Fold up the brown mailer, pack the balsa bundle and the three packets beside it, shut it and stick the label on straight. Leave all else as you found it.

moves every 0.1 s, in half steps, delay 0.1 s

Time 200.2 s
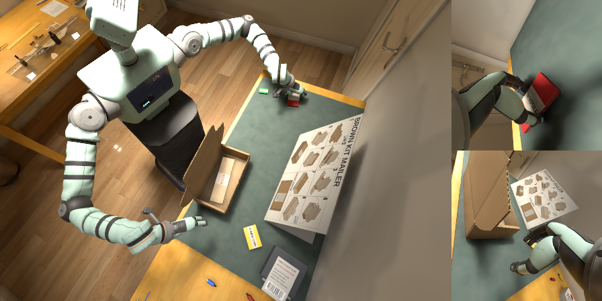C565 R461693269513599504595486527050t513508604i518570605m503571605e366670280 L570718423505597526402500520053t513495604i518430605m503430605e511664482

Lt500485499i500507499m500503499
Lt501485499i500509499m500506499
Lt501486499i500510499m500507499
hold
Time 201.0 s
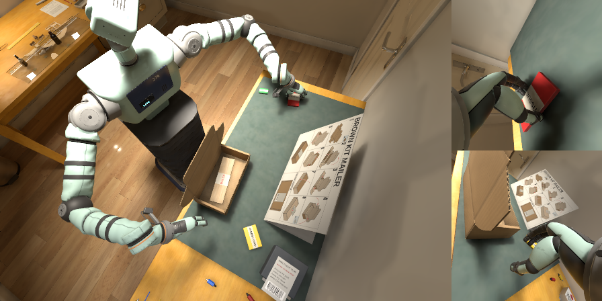C565 R461693269513599504595486527050t513508604i518570605m503571605e366670280 L570716423505597526402500520050t513492605i518430605m503430605e511662483

L476448476500520500500
L462468458500542500500
L451486446500554500500
L444494439500558500500
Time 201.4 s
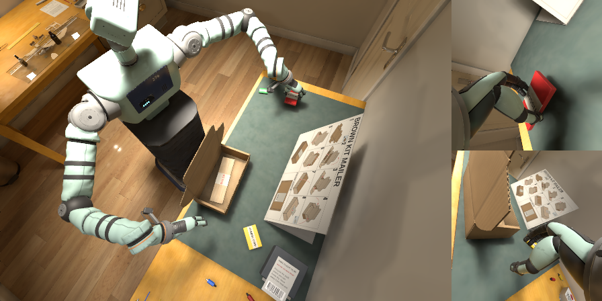C565 R461693269513599504595486527050t513508604i518570605m503571605e366670280 L563708414512596523411500546048t513492605i518430605m503432605e511658485

L442496434499560502500
L440496433499562502500
L439492432500562500500m500502500
L438486434500562500500
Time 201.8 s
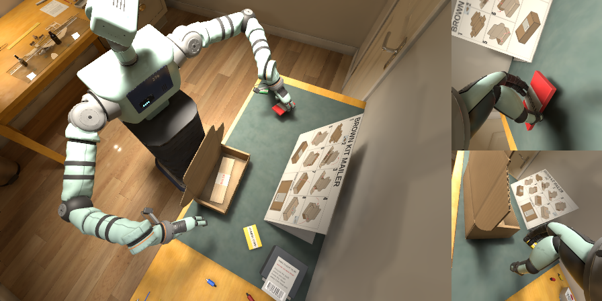C565 R461693269513599504595486527050t513508604i518570605m503571605e366670280 L550708399522596516441500581048t513492605i518430605m503432605e511659483

L440486438499562502500e509516482
L444484441499562502500
L445480444499562502500
L445478444499562502500
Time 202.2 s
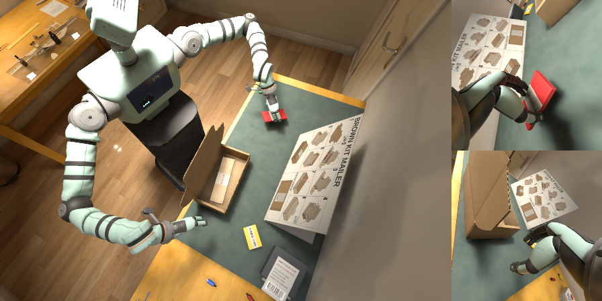C565 R461693269513599504595486527050t513508604i518570605m503571605e366670279 L538704385526596505484499599048t513492605i518430605m503432605e514661479

L445476444499560502500
L443476443499560502500
L444476441499562502500
L444476441499562502500
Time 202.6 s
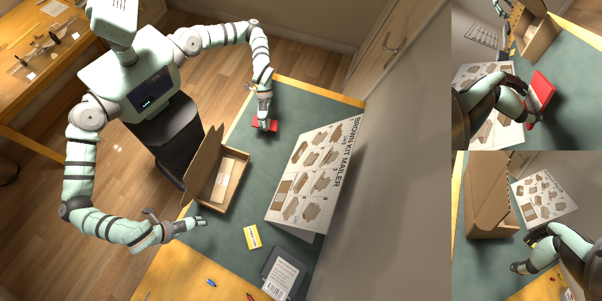C565 R461693269513599504595486527050t513508604i518570605m503571605e366670279 L526700372525596493530499595048t513492605i518430605m503432605e518663469

L443480443499562502500e519528426
L443482440499562502500
L439484435500560500500
L434486431500560500500
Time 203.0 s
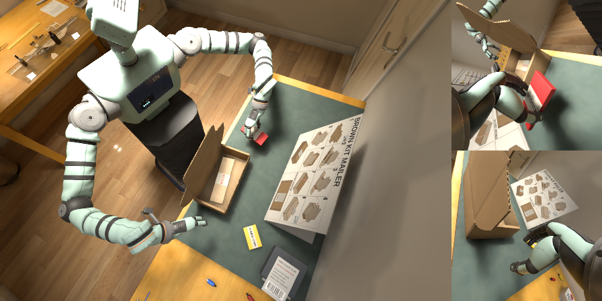C565 R461693269513599504595486527050t513508604i518570605m503571605e366670279 L513696358519597482570499571048t513492605i518430605m503432605e523668451

L433488427500560500500
L431490426500558500500
L431494426499558502500
L433496427499558502500
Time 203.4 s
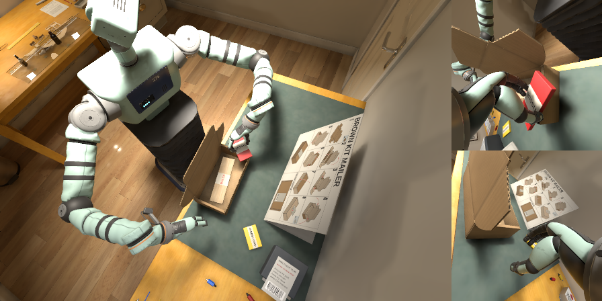C565 R461693269513599504595486527050t513508604i518570605m503571605e366670279 L498695341508597476595500532048t513492605i518430605m503432605e522669426

L434496426500560500500
L437496431498556499500
L461496459498532499500
L487496490
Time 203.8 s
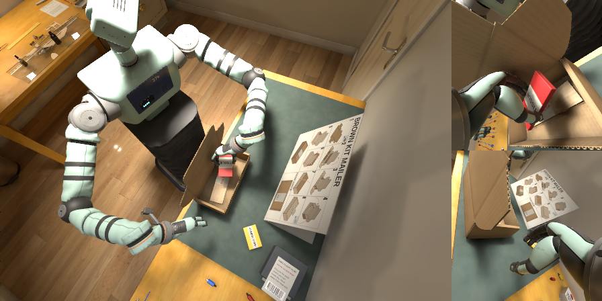C565 R461693268514599504595486527050t513508604i518570605m503571605e366670279 L486695326499597475600500494048t513492605i518430605m503432605e516667404

L499496504498500499500
hold
hold
hold
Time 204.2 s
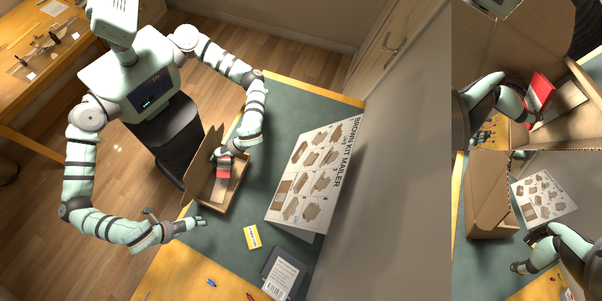C565 R461693269514599504595486527050t513508604i518570605m503571605e366670279 L485695326499597474600499494048t513492605i518430605m503432605e515667404

L502498501
hold
hold
hold
L501526506
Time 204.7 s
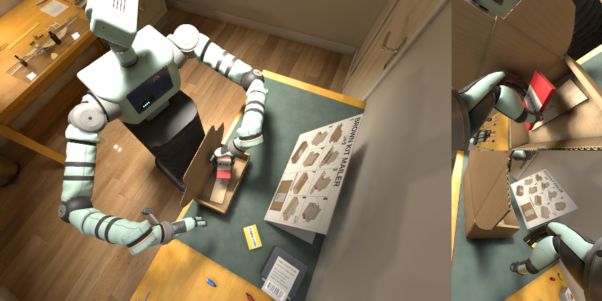C565 R461693269514599504595486527050t513508604i518570605m503571605e366670279 L486695326499597474600499494048t513492605i518430605m503432605e515667404

L502558504
L500568503
L499562502
L499544504
